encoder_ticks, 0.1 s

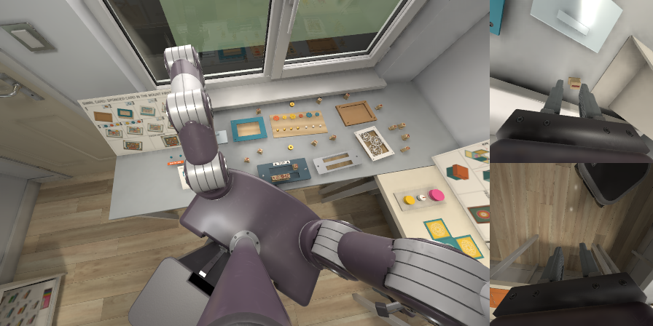R joints 90 19 31 123 -1 8 -59, 58 -455 128, 0 0 -100, 50 87 0, 32. L joints 44 50 28 68 -10 36 21, 375 521 58, -9 5 -99, -83 55 11, 32. Torso joints 715. Base. Camera -11 28 815, 31 18 -93, 50 -87 0
3076,2263,2399,3443,2037,2134,1373,32,2544,2622,2367,2821,1932,2454,2286,32,715,0,0,2048

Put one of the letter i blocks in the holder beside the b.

3076,2262,2399,3443,2037,2134,1372,32,2563,2642,2366,2806,1931,2451,2291,32,715,0,0,2048
